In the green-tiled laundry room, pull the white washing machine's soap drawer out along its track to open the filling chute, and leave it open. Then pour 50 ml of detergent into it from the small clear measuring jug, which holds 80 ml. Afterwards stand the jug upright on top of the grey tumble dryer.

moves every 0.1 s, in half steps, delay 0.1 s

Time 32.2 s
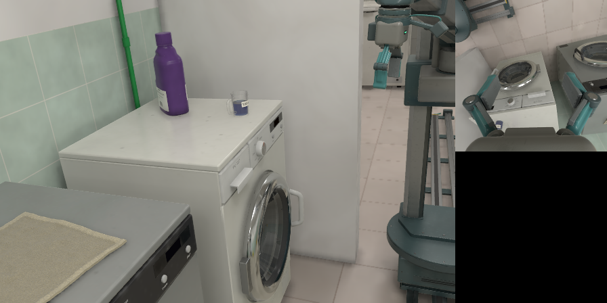C523 R582566487494600502444498417096e600517505

hold
R498504502500502502500
R493508505498504504500
R483518510497506510500
R472528517494510515500
R461540524494516523500
R453550529491520529500
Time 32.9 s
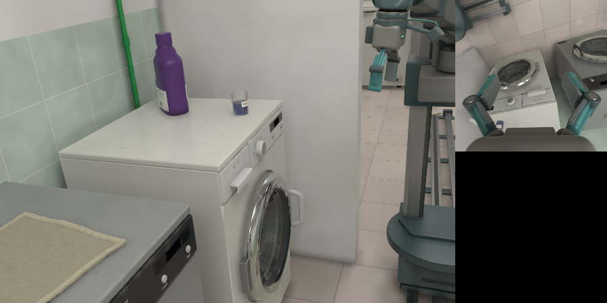C523 R579569490488599500440493420096e601521509

R448556533488524533500
R444558536488524535500
R444558536488524537500
R444558536488524537500
R444558536488524537500
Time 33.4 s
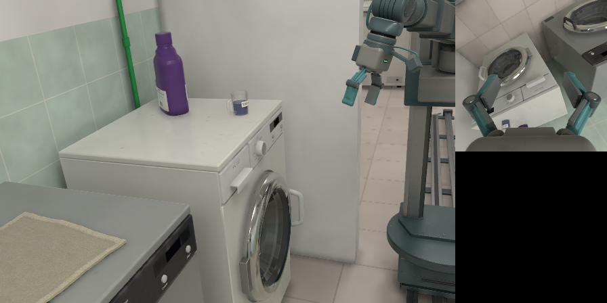C523 R567582497463593496432470433096e604536519

R444560536488526535500
R444560536488526535500
R444558536488524535500
R444558536488524537500
R444558538488524537500
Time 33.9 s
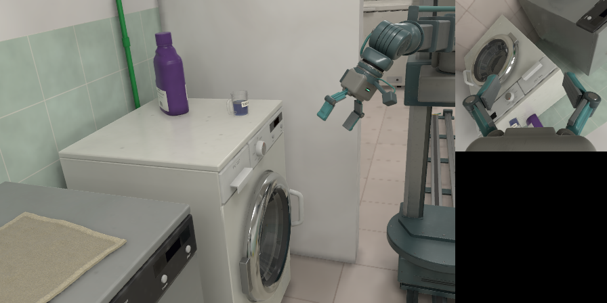C523 R555594504441581498431448449096e605551524

R444558536488524535500
R446558537488524535500
R446558537488524535500
R446558539490526535500
R446558539488526535500
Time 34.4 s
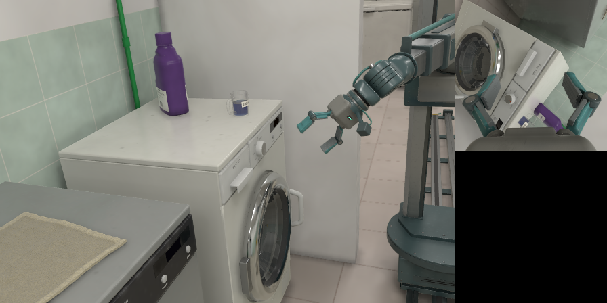C523 R543607513421561504441426467096e605571528

R446558537488526535500
R446560537488524535500
R446558537488524535500
R446558539488524535500
R446558539488526535500
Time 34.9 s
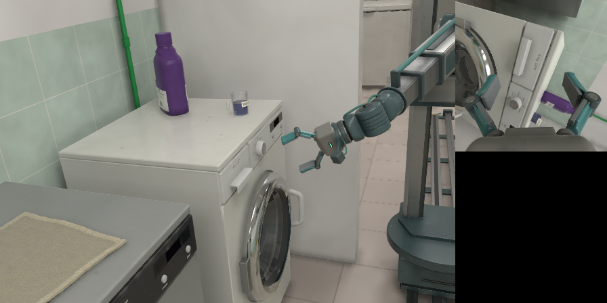C523 R530620521409539516458411484096e599593529

R446558539488526535500
R448558537488526535500
R452554535488522533500
R459546530491520529500
R467536523494516521500
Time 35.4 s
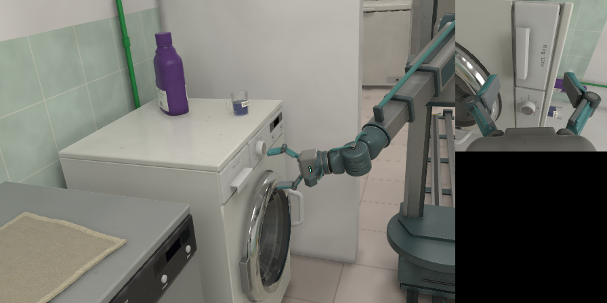C523 R518634530407514533484401499096e587619527

R476526518494512515500
R487514511
hold
hold
R498500500500500500460
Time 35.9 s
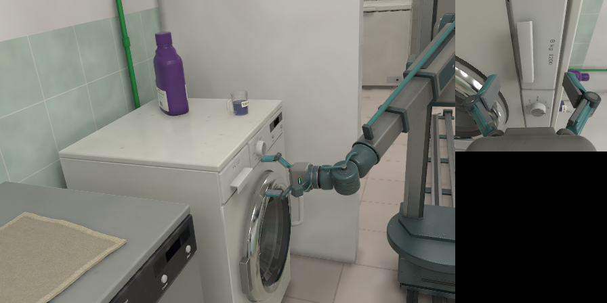C523 R514638533408507538494400503096e583625526

R492504499502500502460
R486506499502500504460
R474510499503500506463
R464512500503500506500
R453512503503500506500
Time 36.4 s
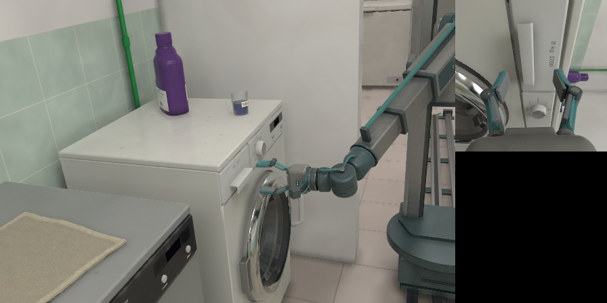C523 R511639533408505539496400502063e581627526

R449512507503500506500
R453508511
R463504512
R475500509500500502500
R483500508
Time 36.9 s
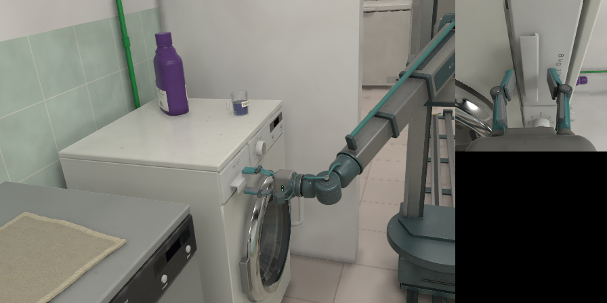C523 R501641534408500539500400500052e572632527

hold
hold
R498500500
R500500500500500500460
R500500500500500500460
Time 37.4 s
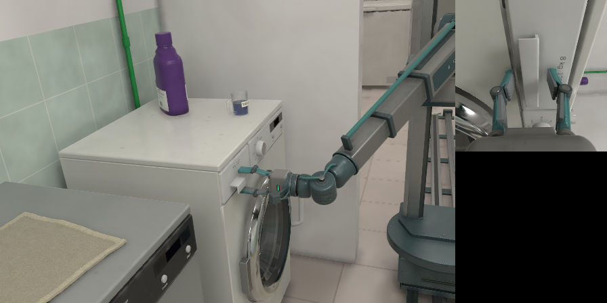C523 R499641535408500539500400500052e570632528

R500500500500500500460
R500500500500500500460
R500500500500500500467
hold
hold
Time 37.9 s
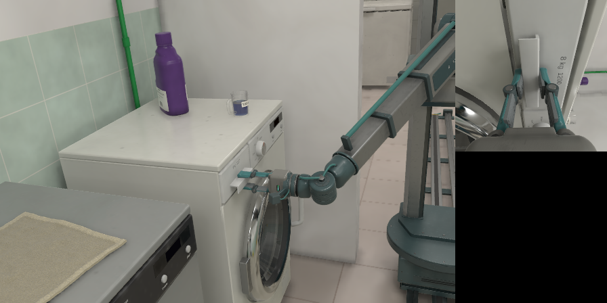C523 R499642535408500539500400500023e570632528

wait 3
R506500497
R513500495
R525500489
R542500482
R559500476
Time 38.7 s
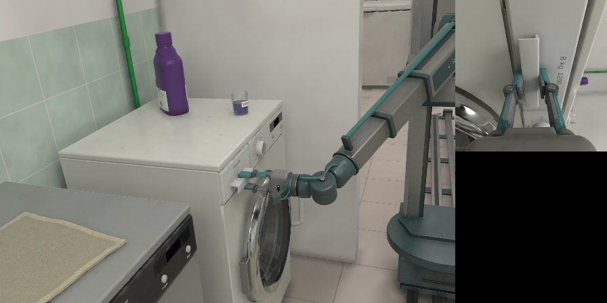C523 R501642535408500539500400500023e573632526

R565500473
R574500470
R578500466
R580500466
R582500466
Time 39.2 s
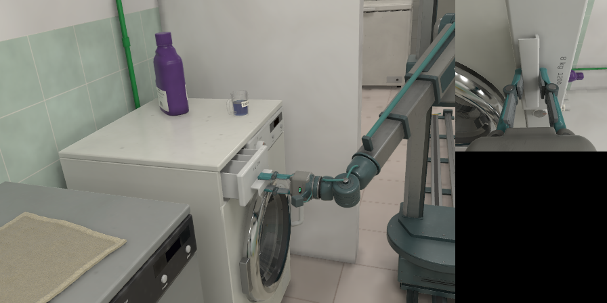C523 R515642529408500539500400500023e584632522

R582500466
R582500466
R578500468
R574500470
R563500474
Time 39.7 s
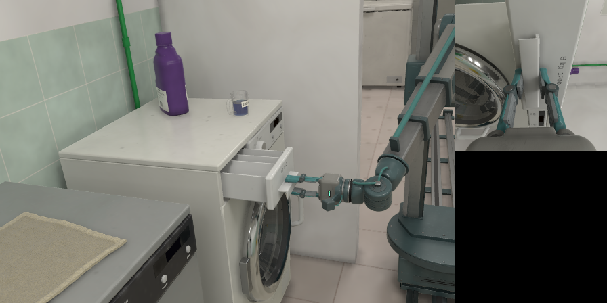C523 R535642520408499539500400500023e603631515

R552500479
R536500486
R525500491500500500531
R513500495
hold
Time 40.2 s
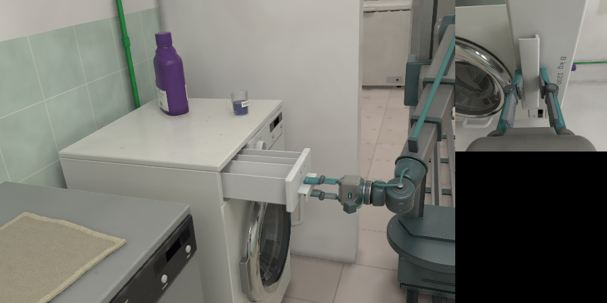C523 R544642517408499539501400500024e610631512

hold
hold
hold
hold
hold
R508498497498500498500
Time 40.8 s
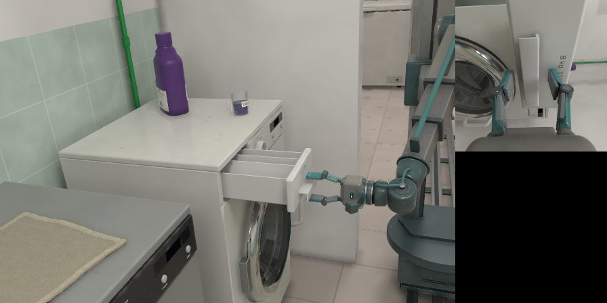C523 R544642516408499539501400500054e610631512

R517494496
R527482495494500495500
R534470500489500491500
R541452514482500484500
R541436528476502479500
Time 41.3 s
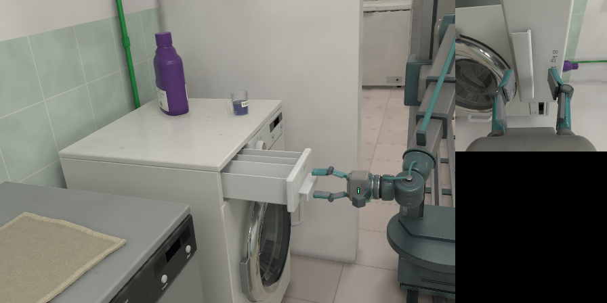C523 R549638516408505539496400504054e614627512

R533428550470504477500
R521424565465506474540
R510428579463508474540
R503432589463510474540
R498438592462510476537
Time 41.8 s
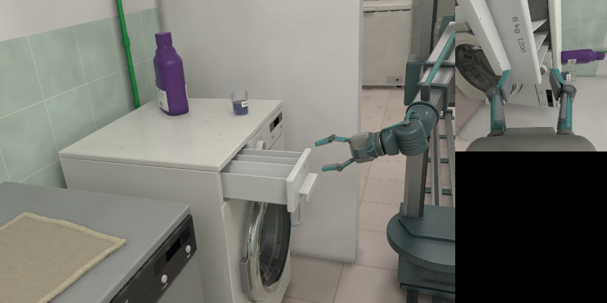C523 R555621531414535538477408532070e619595529

R494442596460510478500
R490446597460512482500
R487450601459512484500
R483454601459512486500
R481456603457514487500
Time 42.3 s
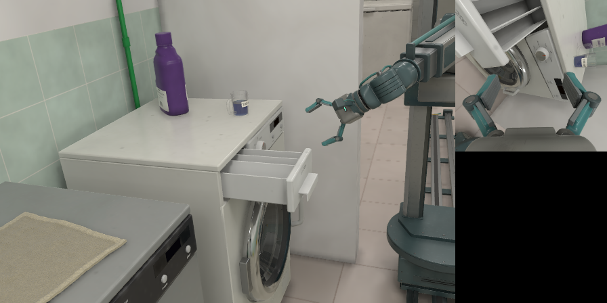C523 R553610550423556531469425558096e615577547

R479458604457514491500
R475460606456516493500
R473464608458516496500
R468466609458516498500
R464470611458518500500
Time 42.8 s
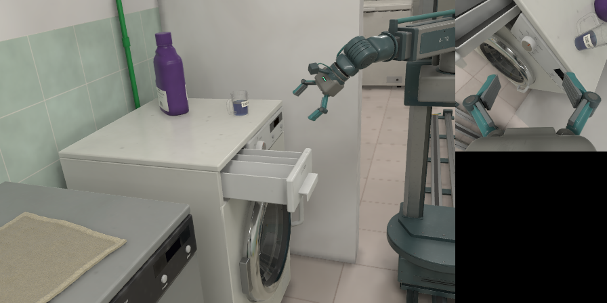C523 R547600576431570516473454585096e608562579

R460474612458518502500
R456480614458520502500
R450486613459520504500
R444496613461520504500
R440504608464518502500
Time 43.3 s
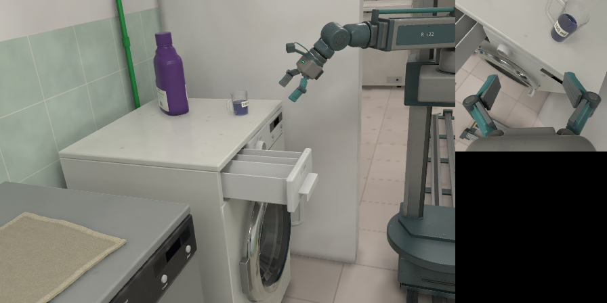C523 R538596599431572504486481597096e602557600

R442512596472516501500
R447514581478514502500
R462514558488512501500
R474512537494508499500
R486508519
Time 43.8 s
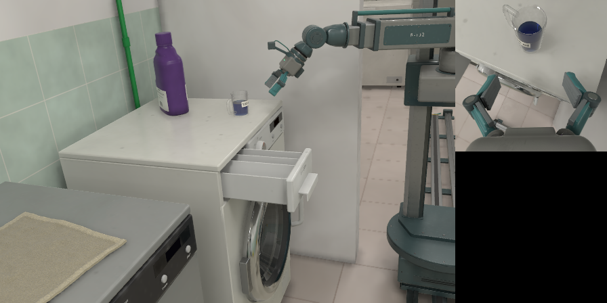C523 R526599618431572498497500600096e590559620

hold
hold
hold
R494502497
R484506496
R467510492
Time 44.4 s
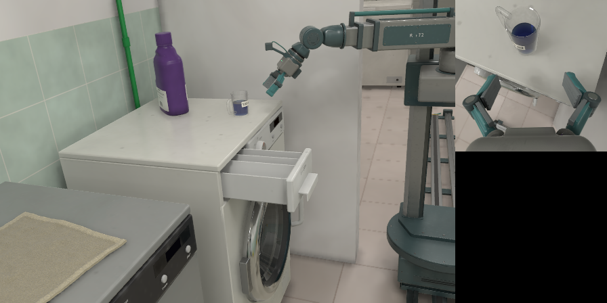C523 R525599619431572499498500600096e589560621

R453516491
R437520489
R427522488
R423524488
R427524490
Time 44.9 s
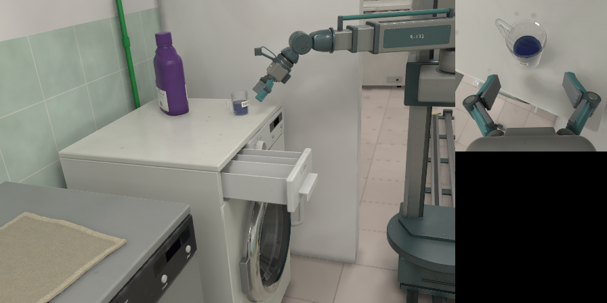C523 R514603617431572499498500600096e578563619

R438518493
R452514497
R468510499
R480506500
hold
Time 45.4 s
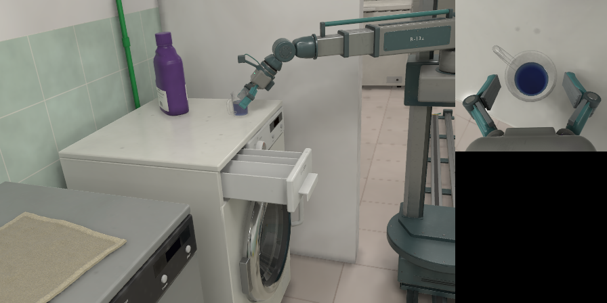C523 R501607616431572499498500600096e565566617

R496500500
R500500500498500500460
R500500500498500500460
R500500500500500500460
hold
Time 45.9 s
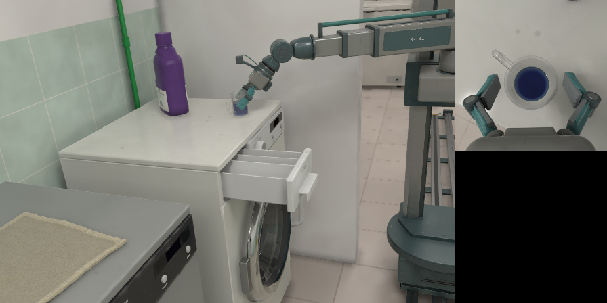C523 R500607616431572498498500600093e564566618

R500500500500500500462
hold
hold
hold
hold
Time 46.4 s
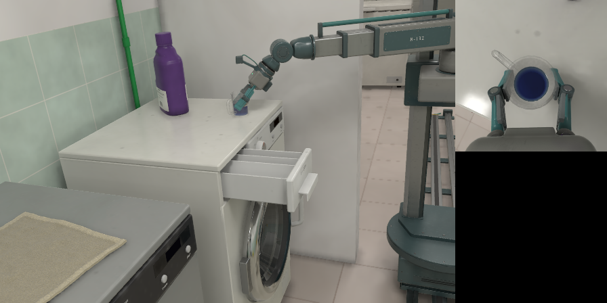C523 R500607616431572498498500600056e564566618

R500500500500500500493
R500500500500500500504
hold
hold
hold
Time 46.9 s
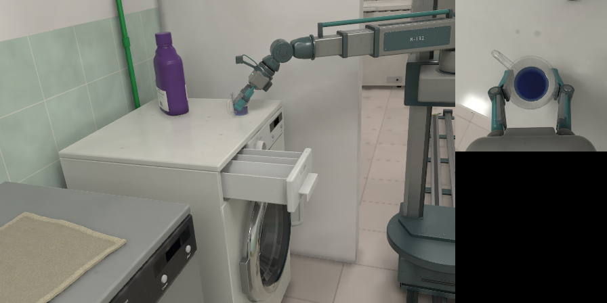C523 R500607616431572498498500600055e564566618

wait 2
R500496498
R501492494
R504484484500498502500
R507480471500496502500
R511476453500494502500
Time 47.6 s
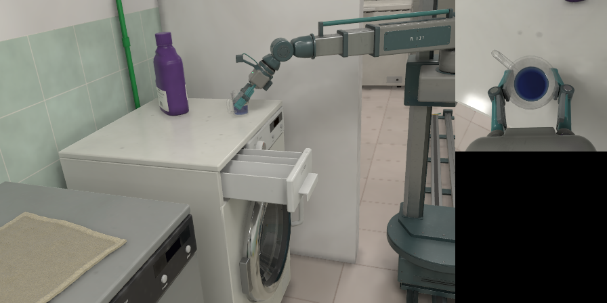C523 R500605613431572497497500600055e565565616

R513472435500490502500
R517474415500486502500
R521476400498484502500
R522484386496484500500
R525488380494484495500
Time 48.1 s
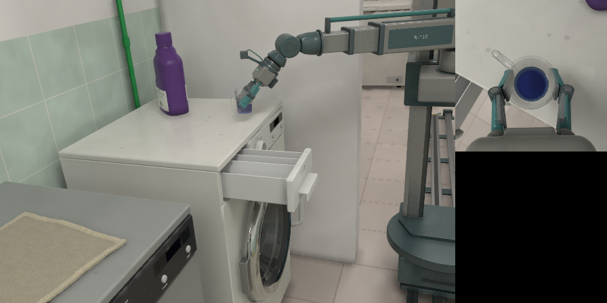C523 R504600597430571491488501599055e568561607

R525494378491484491500
R525498378487484487500
R525500378484484484500
R525502378482484480500
R527506378482484478500
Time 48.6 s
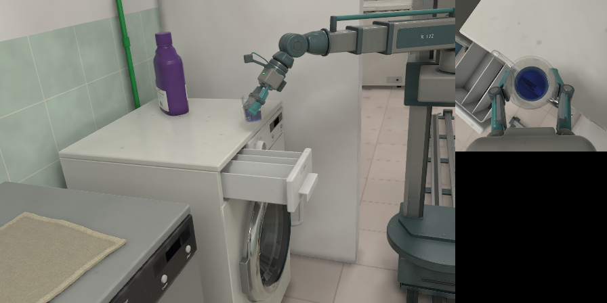C523 R509599570438575477477510597055e569558591

R527508378482486476500
R527510378485486474500
R527510378485484472500
R527514378485484472500
R527516382485484472500
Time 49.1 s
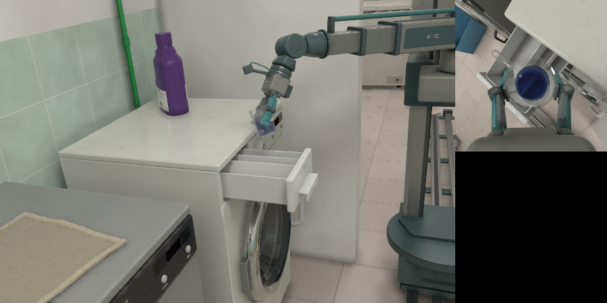C523 R515601542457582462470527592055e564557575

R526516388487484472500
R523516398489486473500
R519516414492488477500
R515514431494490481500
R513510451495492487500
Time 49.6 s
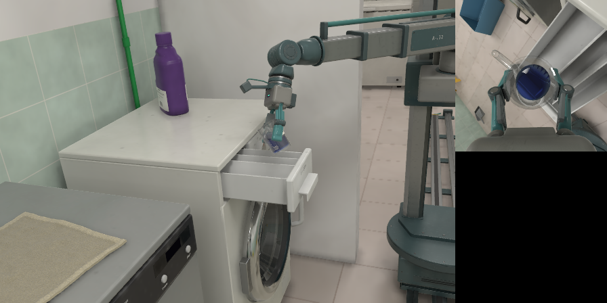C523 R521606518479585451467541585055e555559557

R507506469495496491500
R504502484
hold
hold
R500500500
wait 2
R502500500500500496500
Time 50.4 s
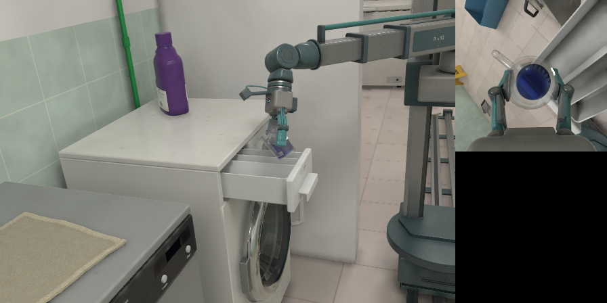C523 R522607514484584449468544584055e553560554

R502502500499500492500
R502504500494500485500
R502508500490500481500
R502510500487498472500
R502512498487498468500
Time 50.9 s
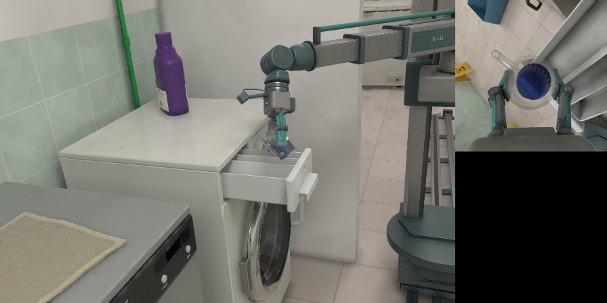C523 R522608514491583446472550582055e550561555

R502512498485500466500
R502510498487500466500
R500506500487500470500
R500504500489500475500
R500504500490500479500
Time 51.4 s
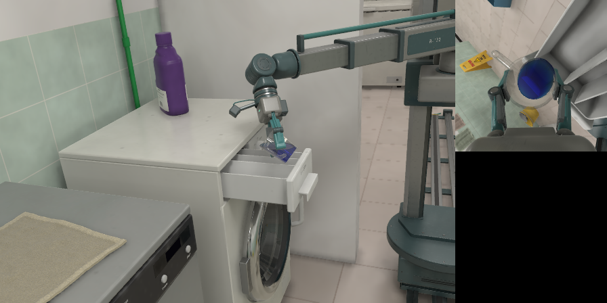C523 R522610513513576437487565575055e538566559

R500502500492500479500
R500500502492500481500
R498498502492500481500
R500498502492500481500
R498498500492500481500
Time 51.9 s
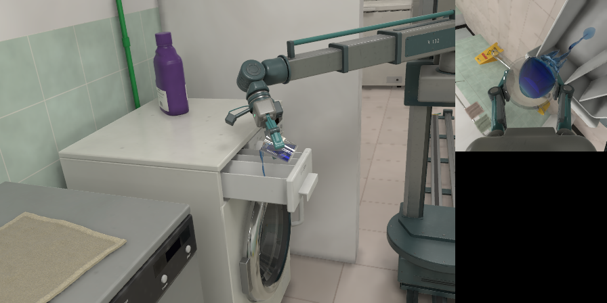C523 R522610514523570433496570571055e533569561

R498498500492500481500
R498498500492500481500
R498498502494498483500
R498498502494500485500
R500498502495500489500
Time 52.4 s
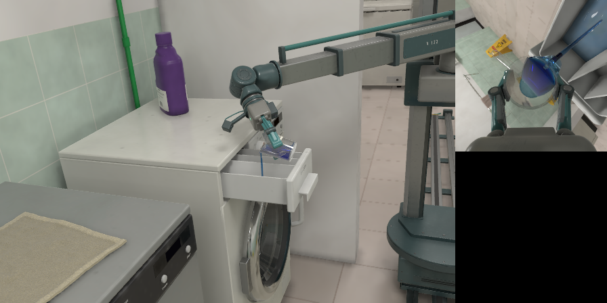C523 R522610513532562429506574567055e528573562

R500498500497500494500
hold
hold
hold
hold
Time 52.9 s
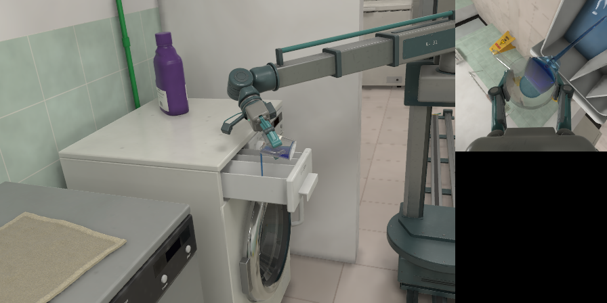C523 R522610514535560428509575566055e526575563

hold
hold
hold
hold
hold
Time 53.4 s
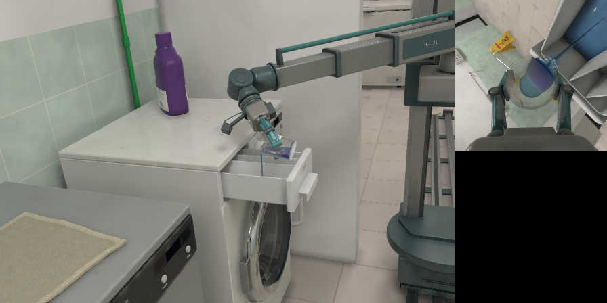C523 R522610514535560428509575566055e526575563

hold
hold
hold
hold
hold
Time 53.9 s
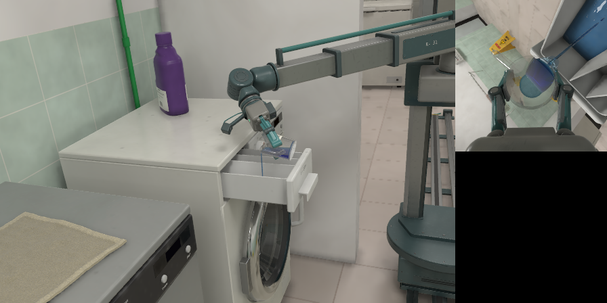C523 R522610514535560428509575566055e526575563

hold
hold
hold
hold
R500500500502500502500
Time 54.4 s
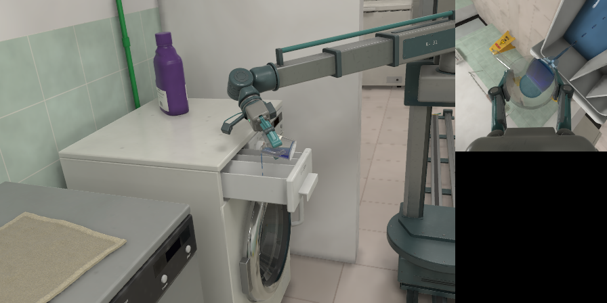C523 R522610514535560428509575566055e526575563

R502502500503500508500
R502502500506500517500
R502502500509500525500
R502502500515500532500
R502500498516500538500
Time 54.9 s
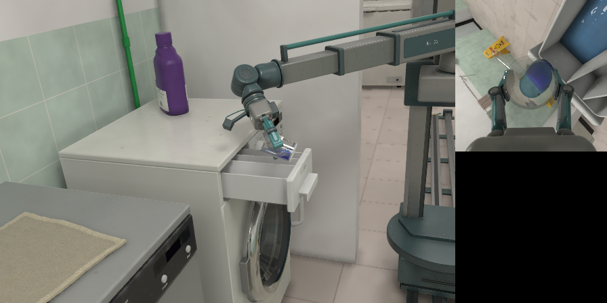C523 R522610514528566431501572569055e529572562

R502498498518500542500
R502494498517500544500
R500490502519502544500
R498486502519502544500
R496484502517500544500
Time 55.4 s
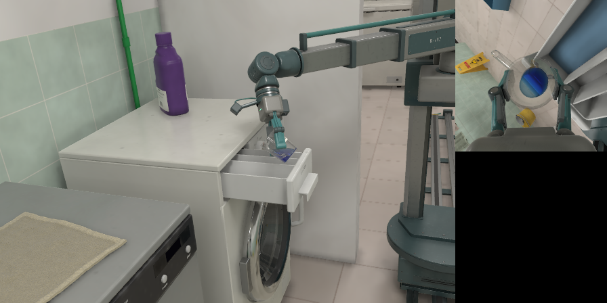C523 R522609513504581441480559578055e542565558

R496482502518500542500
R496484502516500538500
R496488502515500534500
R496492502509500525500
R498494502506500517500
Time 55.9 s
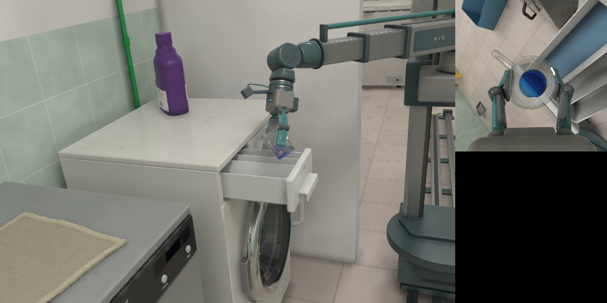C523 R521606514479585451465540585055e555559553

hold
hold
hold
hold
hold
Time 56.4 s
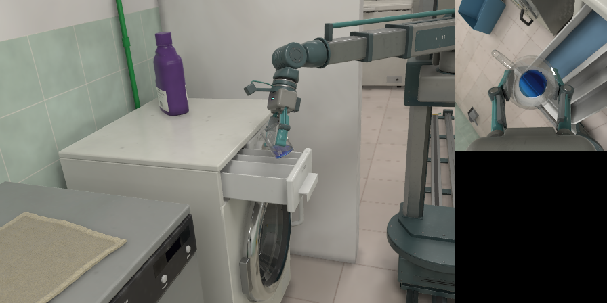C523 R521605514474584453463536585055e558559552

hold
hold
hold
hold
B507500500
